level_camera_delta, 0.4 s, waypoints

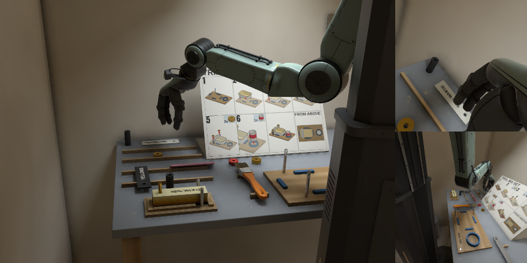R -81 366 1129, -3 100 -3, -54 1 84, 45, tips 19 24 148, 31 88 150, 8 88 150, -13 48 80. Base. Camera 472, 0 33 94, 100 -1 0

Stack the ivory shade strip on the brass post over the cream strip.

R497501548501541499500t500500500i500500500m500500500r500500500 B500500500
